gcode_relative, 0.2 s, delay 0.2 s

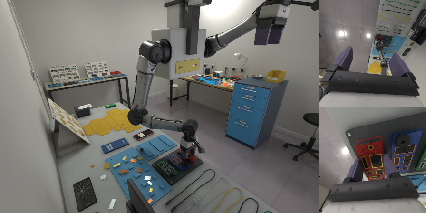R 284 -169 845, 0 0 -100, 1 -100 0, 53. L 508 -52 1435, 0 0 -100, 0 -100 0, 94. Base. Camera 752 -704 1449, -74 54 -40, 59 80 -2

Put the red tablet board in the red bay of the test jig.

T1 G91 G1 X0.1 Y-0.5 Z-4.1 A-0.2 B-0.6 C0.0 S42.9
